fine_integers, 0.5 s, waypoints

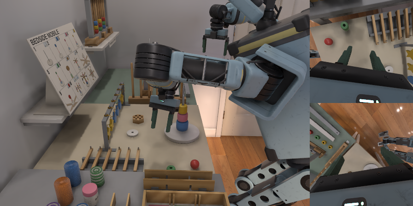R 405 -297 322, 0 0 -100, -100 3 0, 110. L 392 288 144, -4 37 -93, 100 9 0, 54. Base. Camera -45 1003 653, 49 -76 -43, -84 -54 -1
40470,-29736,32218,-21857,22535,-19,11000,39234,28817,14360,-19164,-20949,-3605,5448,0,0,0

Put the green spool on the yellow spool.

40412,-29750,32239,-21849,22532,-44,11000,39176,28827,14379,-19178,-20954,-3614,5448,-3123,1037,1097
